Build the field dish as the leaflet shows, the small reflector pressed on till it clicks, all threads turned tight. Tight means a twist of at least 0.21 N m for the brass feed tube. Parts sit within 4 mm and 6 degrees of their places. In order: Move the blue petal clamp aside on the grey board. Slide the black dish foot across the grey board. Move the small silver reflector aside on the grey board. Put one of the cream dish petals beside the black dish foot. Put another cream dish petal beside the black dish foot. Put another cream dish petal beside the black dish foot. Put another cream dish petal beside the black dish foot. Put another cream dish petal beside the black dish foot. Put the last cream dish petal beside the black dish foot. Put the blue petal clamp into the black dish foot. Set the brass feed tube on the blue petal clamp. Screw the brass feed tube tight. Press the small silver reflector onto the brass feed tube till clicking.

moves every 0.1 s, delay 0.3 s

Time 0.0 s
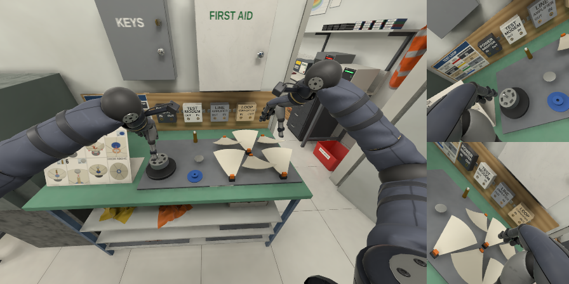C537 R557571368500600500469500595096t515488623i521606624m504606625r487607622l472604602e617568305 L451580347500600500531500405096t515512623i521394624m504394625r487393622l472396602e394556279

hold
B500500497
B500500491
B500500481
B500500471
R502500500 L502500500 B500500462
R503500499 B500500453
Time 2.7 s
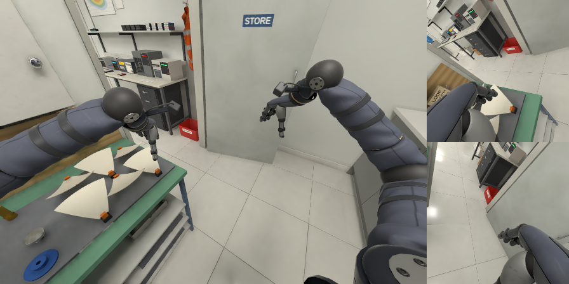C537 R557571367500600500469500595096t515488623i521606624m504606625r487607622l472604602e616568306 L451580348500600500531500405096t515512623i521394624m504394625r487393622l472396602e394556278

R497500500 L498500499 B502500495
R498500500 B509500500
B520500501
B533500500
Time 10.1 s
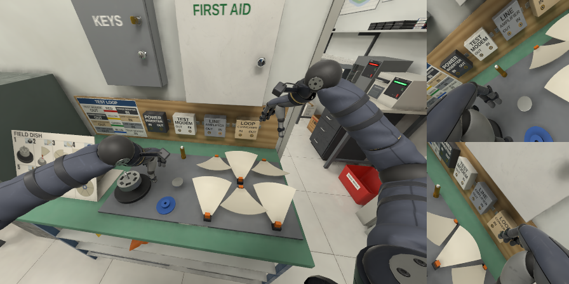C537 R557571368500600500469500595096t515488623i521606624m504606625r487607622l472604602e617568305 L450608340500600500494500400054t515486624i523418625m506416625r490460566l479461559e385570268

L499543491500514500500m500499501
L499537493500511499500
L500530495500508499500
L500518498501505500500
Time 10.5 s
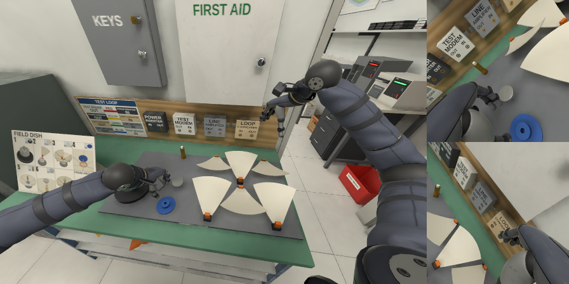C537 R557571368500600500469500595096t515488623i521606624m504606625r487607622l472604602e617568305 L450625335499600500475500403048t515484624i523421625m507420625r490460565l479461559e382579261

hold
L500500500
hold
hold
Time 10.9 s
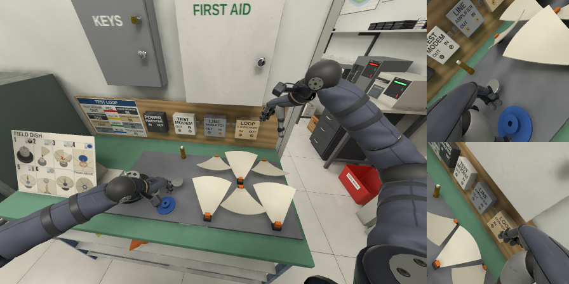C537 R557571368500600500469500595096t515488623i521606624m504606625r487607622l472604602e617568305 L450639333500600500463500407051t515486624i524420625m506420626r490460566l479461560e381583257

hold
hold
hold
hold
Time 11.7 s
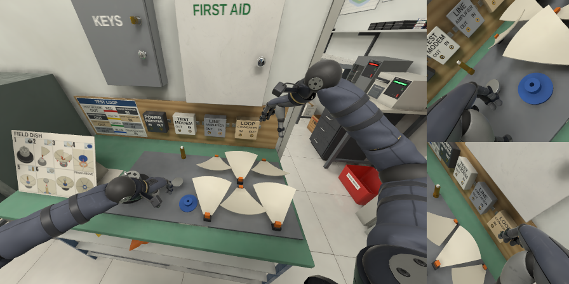C537 R557571368500600500469500595096t515488623i521606624m504606625r487607622l472604602e617568305 L450638333500600500463500407051t515486624i524420625m506420626r490460566l479461560e381584257

L516500501500485498500
L517499502500484498500
L517499502500484498500
L516500501499484498500
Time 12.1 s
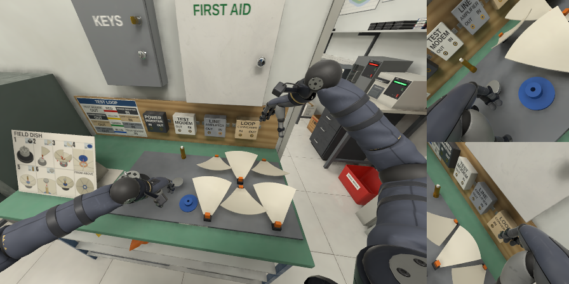C537 R557571368500600500469500595096t515488623i521606624m504606625r487607622l472604602e617568305 L453638334502600500473501404051t515486624i524420625m506420626r490460566l479461560e383585258

L516501501499484497500
L516501501500484498500
L516501501500484498500
L515501502500486498500
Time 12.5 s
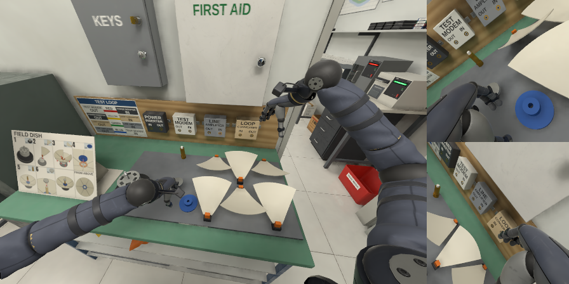C537 R557571368500600500469500595096t515488623i521606624m504606625r487607622l472604602e617568305 L461638334505600500497500400051t515486624i524420625m506420626r490460566l479461560e389590264

L516502502500490499500
L517502501500494500500
L511501501
hold
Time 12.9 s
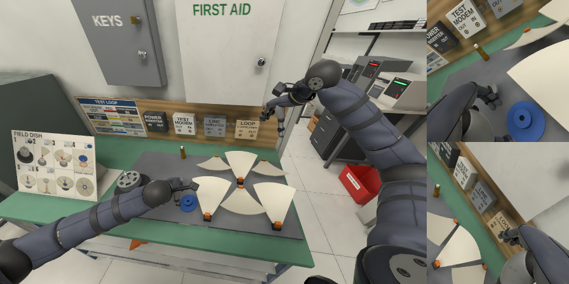C537 R557571368500600500469500595096t515488623i521606624m504606625r487607622l472604602e617568305 L467639335508600502519500402051t515486624i524420625m506420626r490460566l479461560e396595269

hold
hold
hold
L504507500
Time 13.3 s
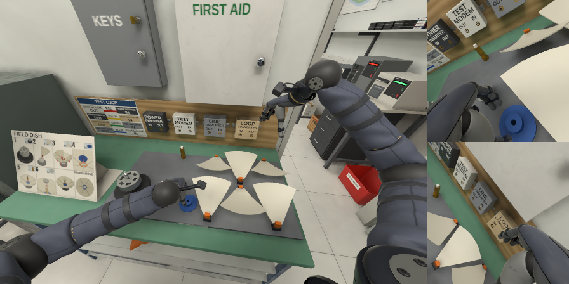C537 R557571368500600500469500595096t515488623i521606624m504606625r487607622l472604602e617568305 L471639336508600502522500403051t515486624i524420625m506420626r490460566l479461560e401597272

L507514500t500498500m500501500
L508517500t500499500i500501500
L506516500t500497500i500503500m500503500
L504513500t500495500i500502500m500503499r500500499
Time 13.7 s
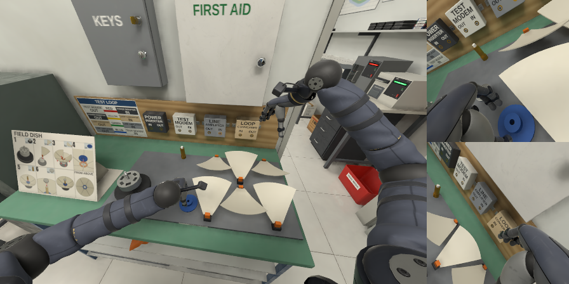C537 R557571368500600500469500595096t515488623i521606624m504606625r487607622l472604602e617568305 L473641336508600502522500402051t515486624i524420625m506420626r490460566l479461560e402597272

L501510500t500498500i500502500m500502500r500499500e503507497
L500505499t500494500i500503500m500503500r500500499l500500499
Lt500501500i500501500m501500500r500500501l501500500
hold
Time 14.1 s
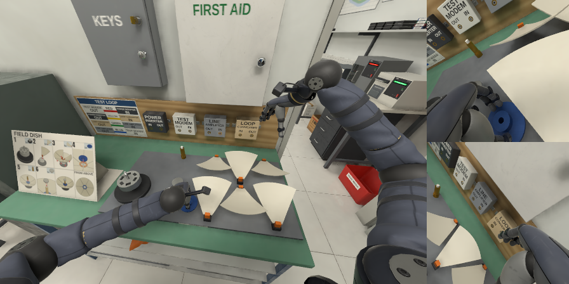C537 R557571368500600500469500595096t515488623i521606624m504606625r487607622l472604602e617568305 L475647336508600502522500402045t515483624i523422625m506423625r490460566l479461560e404600272

Lt500497500i500504500m500504500
L500501500t500496500
Li500505500r500500499
Lt500496500i500505500m500504500
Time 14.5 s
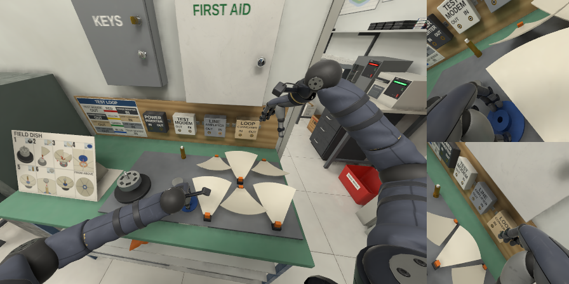C537 R557571368500600500469500595096t515488623i521606624m504606625r487607622l472604602e617568305 L475648336508600502522501402044t515482624i524423625m507424625r490460567l479461560e405601272

Lt499500500i500505500m500504500
Lt500501500i500505500m500504500
Li501500500m500504501
Li500499500m500504501
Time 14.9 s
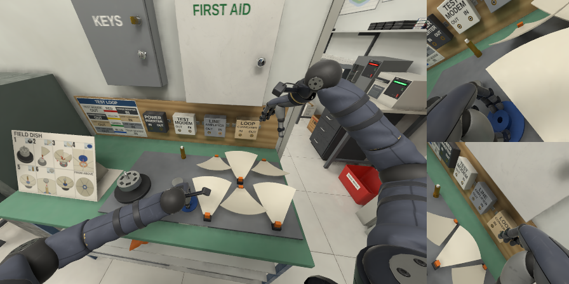C537 R557571368500600500469500595096t515488623i521606624m504606625r487607622l472604602e617568305 L475648336508600502522501402034t515478624i523430625m506428625r490460566l479461560e404601272

Li500499500m500504501
Lm500505500
L500502499t500492499i499504499m500503499l500500499
Lt501485497i499508498m500506497r500500497l500500497
Lt502479495i499510497m499509496
Li499509498r500500497l501500497
Li499510498m499510497r500500497l501500498
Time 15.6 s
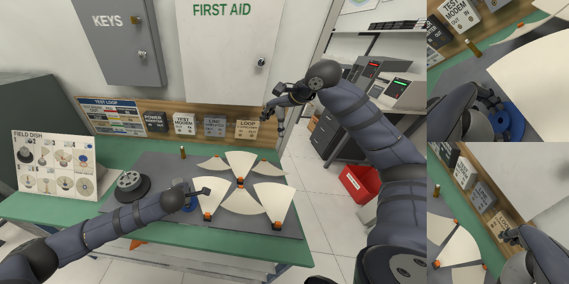C537 R557571368500600500469500595096t515488623i521606624m504606625r487607622l472604602e617568305 L475648336508600503522501402032t515479624i524432625m507433626r490460566l479461559e405601272

Lr500500497l501500498
Lr500500497l500500498
L498499500
L493490501r500499497l500500498
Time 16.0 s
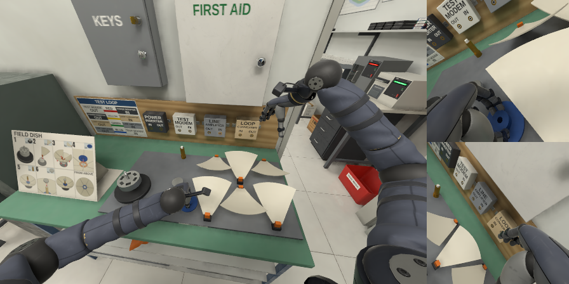C537 R557571368500600500469500595096t515488623i521606624m504606625r487607622l472604602e617568305 L475648336508600502522501402028t515476624i524433625m506433625r490460562l479461556e404601272

L487479506
L483472520
L482472536t501481495r499499498l500499499
L485479546
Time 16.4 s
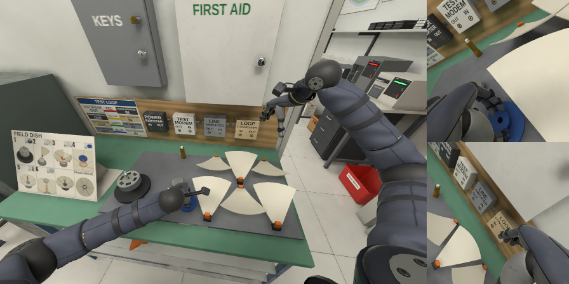C537 R557571368500600500469500595096t515488623i521606624m504606625r487607622l472604602e617568305 L473647336508600502522500402028t515477624i524434625m506434625r490460559l479461554e403600271

L490485551
L492489554r500498499l500499499e520489520
L494492554
L499499553
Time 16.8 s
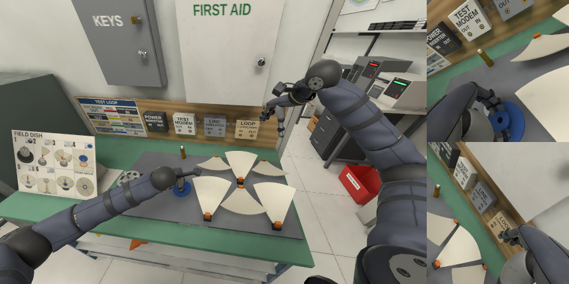C537 R557571368500600500469500595096t515488623i521606624m504606625r487607622l472604602e617568305 L466636349508600502522500402028t515477624i524434625m506434625r490459557l479460552e402592276

L504505550501502500500
L507519536501505500500
L507530521501507500500
L505532509501505500500
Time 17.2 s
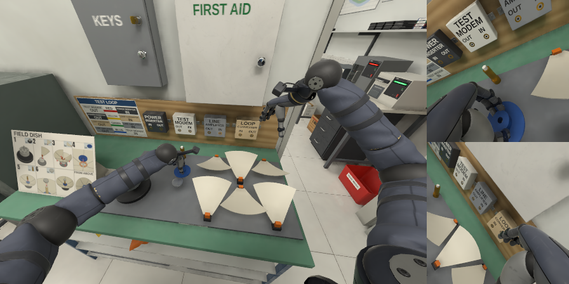C537 R557571368500600500469500595096t515488623i521606624m504606625r487607622l472604602e617568305 L464633373508600501522499402028t515477624i524434625m505434625r490457556l478459551e413587285

L502525502
L500516500501501500500
L500509499
hold
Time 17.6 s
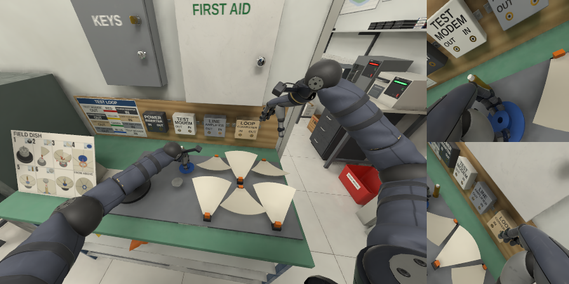C537 R557571368500600500469500595096t515488623i521606624m504606625r487607622l472604602e617568305 L466644383509600500514499401028t515477624i524434625m505434625r490457556l478459551e424588289

L500502499
hold
hold
Lt500490498i499505499m500504499
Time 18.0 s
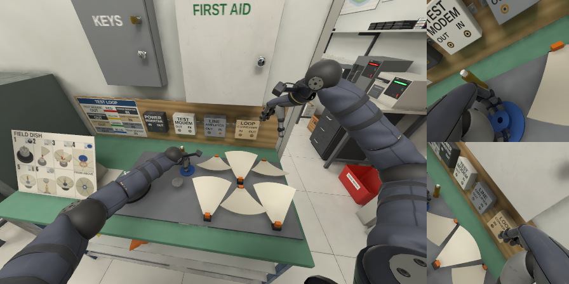C537 R557571368500600500469500595096t515488623i521606624m504606625r487607622l472604602e617568305 L466648384509600501513500401028t515477624i524434625m505434625r490457556l478459551e425590289

Lt500501500i500501500m500501500
Lt500502500i500499500m500499500
Lt500503500i500497500m500497500
Lt500503500i500496500m500496500
Lt500507500i500490500m500489501r500501502l500501501
Li500491500m501487501r500503503l501503503
Lm501486501r500502506l501502505
Lt500501500m501489501r500501504
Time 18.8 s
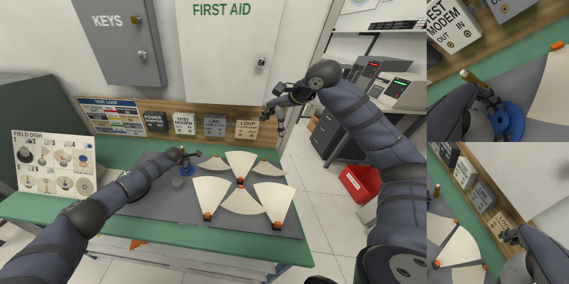C537 R557571368500600500469500595096t515488623i521606624m504606625r487607622l472604602e617568305 L466648384509600502514500401033t515480624i524431625m505433624r490457556l478459551e425590289

Lt500499500l500500502
L500496500r500500502l500500502
L500485500
L500472501m500502500r500500502
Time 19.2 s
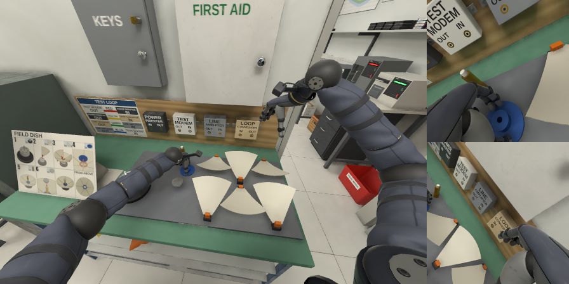C537 R557571368500600500469500595096t515488623i521606624m504606625r487607622l472604602e617568305 L466648384509600502513500401050t515486624i524422626m506420625r490460561l479461556e425590289

L500462500m500505500r500500502l501500502e493487503
L499467499m500505500r500500502
L499484500r500500502
Lm500502500
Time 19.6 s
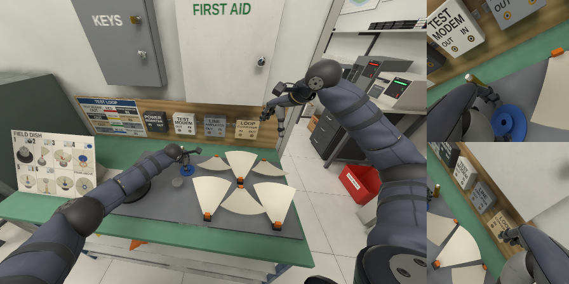C537 R557571368500600500469500595096t515488623i521606624m504606625r487607622l472604602e617568305 L466644384509600501514500401051t515485624i524422626m506415625r490460563l478461557e423587289

hold
hold
L488489493500500501500t500509500i499491500m500492500
L473480486t500517500i499483500m500483500
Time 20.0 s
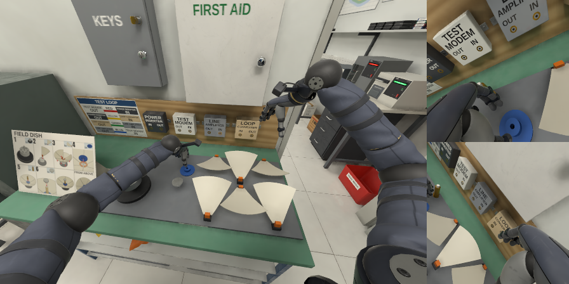C537 R557571368500600500469500595096t515488623i521606624m504606625r487607622l472604602e617568305 L466633384509600501514500401048t515485624i524422626m506421625r490460565l479461559e422584290

L461481481500500501500t500523500i500477500m500476500
L455487478499500502500t500519499i500482499m500480500
L452490478499500502500t500511498i500490498
L453492478e463499474
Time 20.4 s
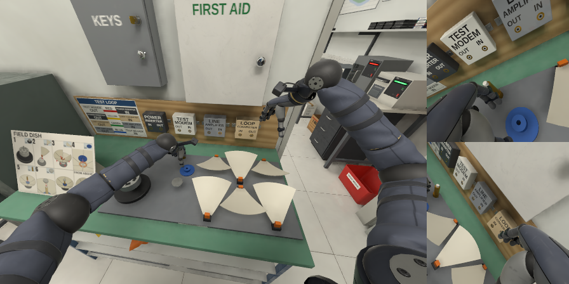C537 R557571368500600500469500595096t515488623i521606624m504606625r487607622l472604602e617568305 L461629381507600501514500401065t515493624i524413626m506413626r490460566l479461559e415583288

L453493477499500502500e466500472
L452493477
L452493477499500502500
L452494477
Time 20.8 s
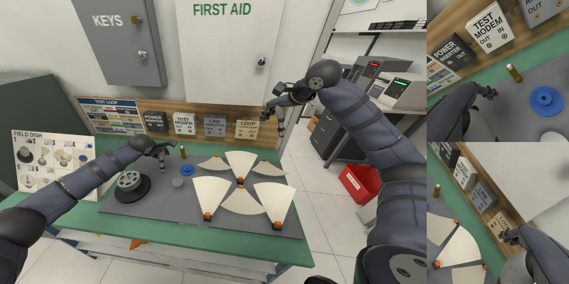C537 R557571368500600500469500595096t515488623i521606624m504606625r487607622l472604602e617568305 L441624371505600501514500401096t515511623i524394624m506394626r490460566l479461559e398581278

L454495478500500502500
L458498480
L467505484499500501500
L477511489499500501500
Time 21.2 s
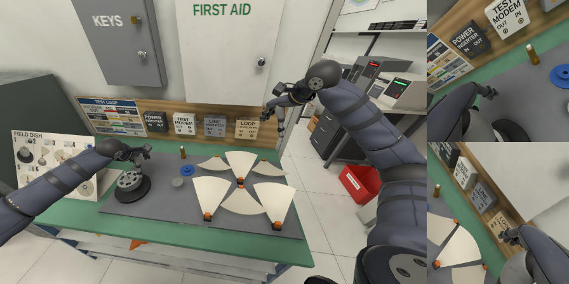C537 R557571368500600500469500595096t515488623i521606624m504606625r487607622l472604602e617568305 L420622361502600500514500401096t515512623i524394624m506394626r490460566l479461559e385580265

L489509495
hold
L500500500
hold
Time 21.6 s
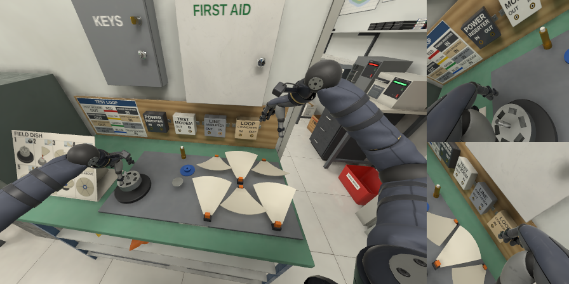C537 R557571368500600500469500595096t515488623i521606624m504606625r487607622l472604602e617568305 L406623354500600500514500401096t515512623i524394624m506394626r490460566l479461559e378579255

L500500500
L500506501
L501513501
L501518501
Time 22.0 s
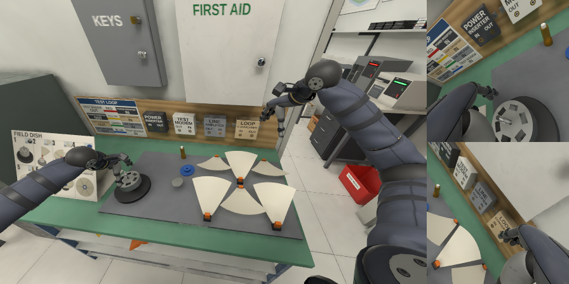C537 R557571368500600500469500595096t515488623i521606624m504606625r487607622l472604602e617568305 L405624354500600500514500401096t515512623i524394624m506394626r490460566l479461559e378579254

L500519500
L500516500
L500510500
L500505499
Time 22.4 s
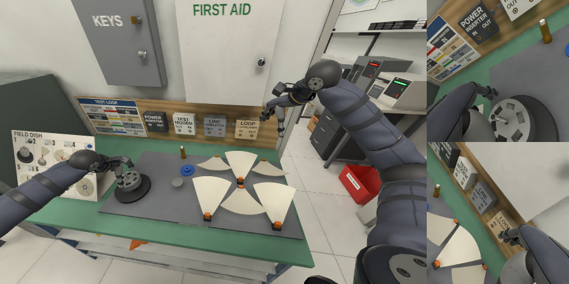C537 R557571368500600500469500595096t515488623i521606624m504606625r487607622l472604602e617568305 L405629354500600500514500401096t515512623i524394624m506394626r490460566l479461559e379581255

hold
hold
Lt500491501i500504501m500504499
Lt500490501i500505501m500505499
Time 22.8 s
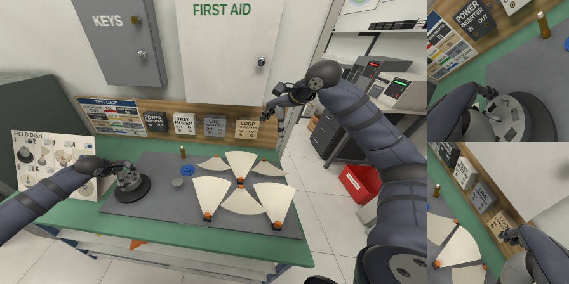C537 R557571368500600500469500595096t515488623i521606624m504606625r487607622l472604602e617568305 L405634354500600500514500401096t515512623i524394624m506394626r490460566l479461559e379583254

Lt500491501i500506501m500504500
Lt500498501i500506500m500506500
Li500501500m500506500
Lm500505500
Lt500489502i500504501
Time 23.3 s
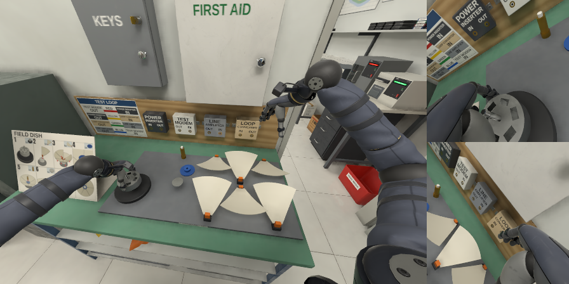C537 R557571368500600500469500595096t515488623i521606624m504606625r487607622l472604602e617568305 L405634354500600500514500401092t515505624i524399625m506398625r490460566l479461559e379583254

L500500500t500472502i499513502m500509501r500500498l500499498
Lt501458499i499520502m500517500r500500497l500500497
Lt502455497i499522501m500520499
Lr500500497l501500497
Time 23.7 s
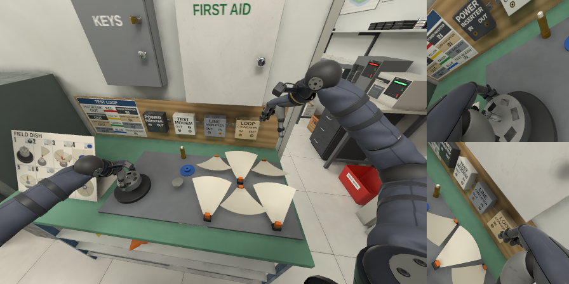C537 R557571368500600500469500595096t515488623i521606624m504606625r487607622l472604602e617568305 L405634354500600500514500401090t515507624i524401625m506402625r490460566l479461559e379583254

Lr500500497
Ll501499498
Lr500500497l500500498
hold
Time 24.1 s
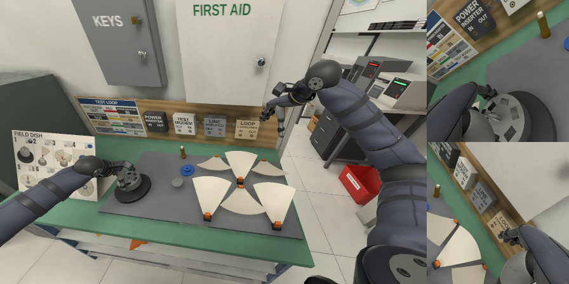C537 R557571368500600500469500595096t515488623i521606624m504606625r487607622l472604602e617568305 L405634354500600500514500401086t515504624i524402625m506403625r490460562l479461555e379583254

Lr500499497l500499498
L500497501
L500495501
L503494500r499499499l500499499
L507492497
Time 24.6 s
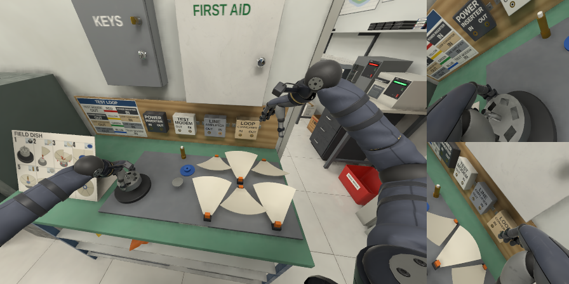C537 R557571368500600500469500595096t515488623i521606624m504606625r487607622l472604602e617568305 L405634354500600500514500401086t515504624i524402625m506403625r490460558l479460553e379583254

L512492494
L518492490t503459497m500522498r500499499
L524492487t504459497m500522498l500499500
L528492484
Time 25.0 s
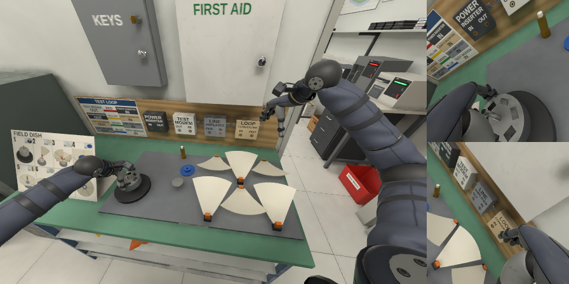C537 R557571367500600500469500595096t515488623i521606624m504606625r487607622l472604602e618568304 L406634353500600500514500401086t514502624i524401625m506401626r490458557l479459551e379582253

L528492483
L526491484
L525491485
L525491486t508461497m500524499
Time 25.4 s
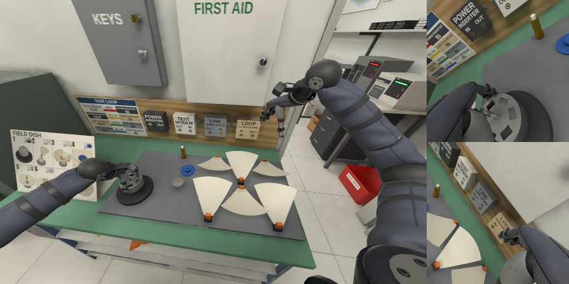C537 R557571367500600500469500595096t515488623i521606624m504606625r487607622l472604602e618568304 L412634349500600499514499401086t508499624i524399624m506398625r490458556l478458551e380583252

L525491486
L525490485
L524490486
L524492488
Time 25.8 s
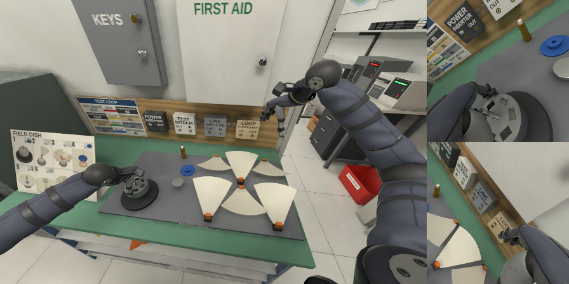C537 R557571367500600500469500595096t515488623i521606624m504606625r487607622l472604602e618568304 L420634344500600498514498401086t506499624i524399625m506398625r490457556l478458551e380584251

L521492491
L517493493
L510496497
L504498500
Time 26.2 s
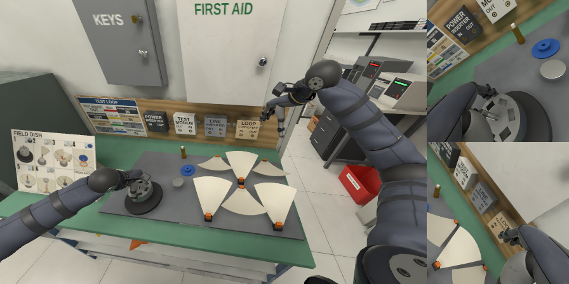C537 R557571367501600500469500595096t515488623i521606624m504606625r487607622l472604602e618568304 L426634340500600499515499401086t505499624i524399625m505398625r490457556l478458551e380585251

L503499501
hold
hold
hold
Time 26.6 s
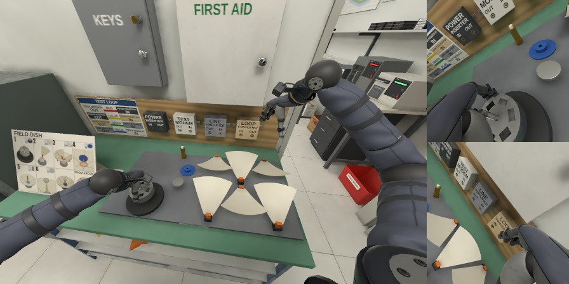C537 R557571368500600500469500595096t515488623i521606624m504606625r487607622l472604602e618568305 L427634339500600500514500401086t506500624i524400625m505398625r490457556l478458551e380585252

Lt506469500i499516502m500517500
Lt502490501i500505501m500506500
Lt500501500i500499500m500499500
Lt500502500i500498500m500498500
